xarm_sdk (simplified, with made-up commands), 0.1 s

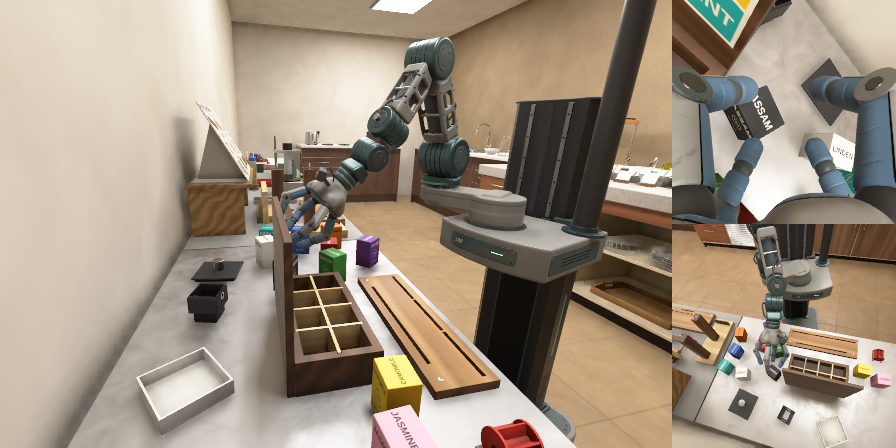R 581 -173 140, 72 -15 -68, -23 -97 -2, 68, tips 0 -44 157, 43 0 157, 0 43 157, -43 0 157. Camera 870 507 376, -49 -82 -28, -86 51 2
arm.set_servo_cartesian([581.2, -172.6, 140.0, -178.0, -47.2, -14.7])
arm.set_gripper_position(361)
arm.move_thumb(0.0, -43.6, 157.2)
arm.move_index(43.2, 0.0, 157.4)
arm.move_middle(0.0, 43.5, 157.5)
arm.move_ring(-43.3, 0.0, 157.4)

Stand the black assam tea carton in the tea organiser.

arm.set_servo_cartesian([585.2, -166.9, 137.8, -179.4, -46.6, -23.2])
arm.set_gripper_position(359)
arm.move_index(43.1, 0.0, 157.3)
arm.move_middle(0.0, 43.5, 157.4)
arm.move_ring(-43.8, 0.0, 157.3)
